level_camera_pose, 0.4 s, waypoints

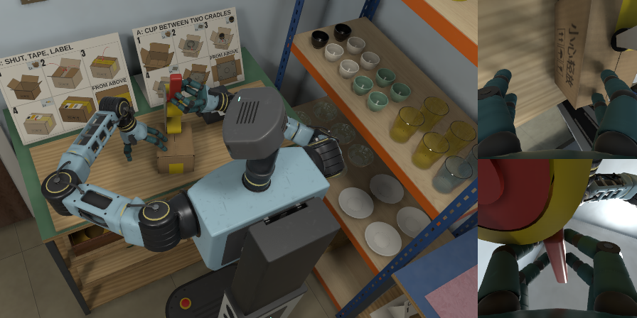R -77 962 933, -92 -34 -20, 16 15 -98, 15, tips 19 -18 131, 19 13 130, -19 17 130, -19 -15 131. L -168 1176 877, 37 93 6, 91 -38 15, 112, tips 19 63 132, 19 -66 131, -19 -66 131, -19 58 133. Base. Camera 1278, 10 80 59, 99 -12 0
R481741483408466480516515402015t500500500i500500500m500500500r500500500 L458794469537593506591462515112t500500500i500500500m500500500r500500500 B500500500

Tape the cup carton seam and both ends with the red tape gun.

R482742473409467477516524404000t501530484i499464476m499460473r499539472 L453798469537593506592463515112t500502499m500499500r500507498
